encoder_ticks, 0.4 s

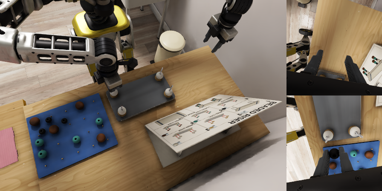R joints 108 34 -107 112 -78 78 -20, 391 -107 148, 0 0 -100, 100 8 0, 23. L joints 86 78 -76 112 -87 100 126, 377 370 175, 0 0 -100, 100 4 0, 53. Torso joints 432. Base. Camera 682 -173 740, -32 26 -91, 42 90 11
3278,2437,828,3322,1157,2941,1816,23,3023,2940,1185,3319,1057,3181,3480,53,432,0,0,2048

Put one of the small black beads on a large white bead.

3262,2224,878,3210,1187,2945,1942,18,3023,2940,1185,3319,1058,3181,3479,53,432,0,0,2048
